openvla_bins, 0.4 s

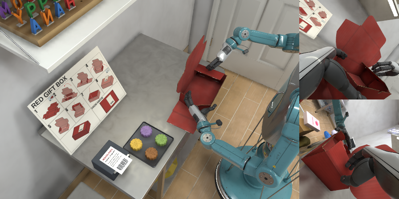R 321 -173 1415, -53 50 69, -48 49 -73, 28, tips 15 25 124, 21 67 125, 4 69 125. L 257 -3 1322, 43 -67 60, 88 45 -12, 96, tips 16 22 118, 22 -116 118, 9 -117 119. Base. Camera 1116, 0 -60 -80

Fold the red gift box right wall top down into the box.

128 128 127 129 127 129 79 128 128 128 128 129 128 128 128 128 127 126 126 130 124 131 255 128 128 128 128 128 128 126 129 128 128 128 128
